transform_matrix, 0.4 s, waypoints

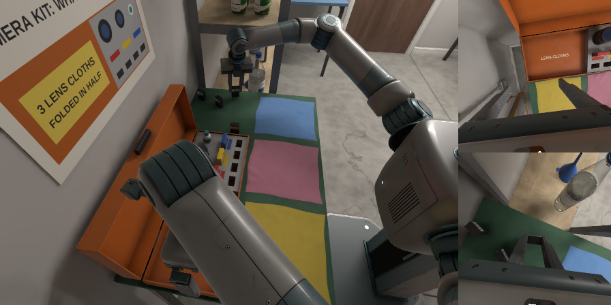R 673 -507 853, 7 -25 -97, -97 -24 0, 35. L 622 282 1019, 0 0 -100, 0 -100 0, 128. Base. Camera 535 423 1503, 12 -64 -76, -99 -16 -2
right matrix: 0.236 -0.970 0.067 0.673 -0.936 -0.245 -0.252 -0.507 0.261 -0.003 -0.965 0.853; gripper: 0.035
left matrix: 1.000 0.000 -0.002 0.622 0.000 -1.000 0.001 0.282 -0.002 -0.001 -1.000 1.019; gripper: 0.128
base: 0.000 0.000 0.000

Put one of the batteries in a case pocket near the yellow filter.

right matrix: 0.252 -0.965 0.071 0.671 -0.932 -0.262 -0.249 -0.503 0.259 -0.003 -0.966 0.906; gripper: 0.033
left matrix: 1.000 0.001 -0.001 0.622 0.001 -1.000 0.000 0.282 -0.001 0.000 -1.000 1.019
